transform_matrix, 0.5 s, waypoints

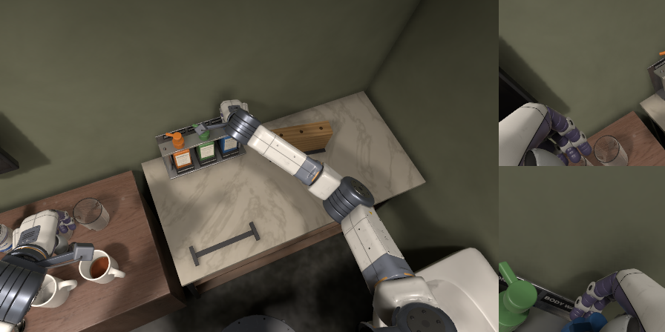R 739 -142 168, 10 -3 -99, 97 -23 11, 26, tips 11 26 124, 24 65 125, 7 68 126, -10 42 56, -22 41 51. L 499 301 347, 7 -11 -99, -100 0 -7, 24, tips 15 -27 124, 21 -66 126, 4 -66 125, -13 -67 121, -28 -69 110. Camera 219 86 1055, 37 -24 -90, -39 -92 8
right matrix: 0.229 0.968 0.103 0.739 0.973 -0.227 -0.026 -0.142 -0.001 0.107 -0.994 0.168; gripper: 0.026; thumb: 0.011 0.026 0.124; index: 0.024 0.065 0.125; middle: 0.007 0.068 0.126; ring: -0.010 0.042 0.056; little: -0.022 0.041 0.051
left matrix: -0.008 -0.997 0.073 0.499 -0.994 0.000 -0.113 0.301 0.112 -0.074 -0.991 0.347; gripper: 0.024; thumb: 0.015 -0.027 0.124; index: 0.021 -0.066 0.126; middle: 0.004 -0.066 0.125; ring: -0.013 -0.067 0.121; little: -0.028 -0.069 0.110

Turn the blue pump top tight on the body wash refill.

right matrix: 0.380 0.920 0.097 0.740 0.925 -0.377 -0.050 -0.143 -0.010 0.109 -0.994 0.168; gripper: 0.010; thumb: 0.023 0.050 0.116; index: 0.022 0.056 0.122; middle: 0.005 0.053 0.120; ring: -0.011 0.043 0.056; little: -0.021 0.041 0.053
left matrix: -0.008 -0.997 0.073 0.498 -0.994 0.000 -0.113 0.300 0.113 -0.074 -0.991 0.348; index: 0.021 -0.067 0.126; little: -0.027 -0.069 0.110
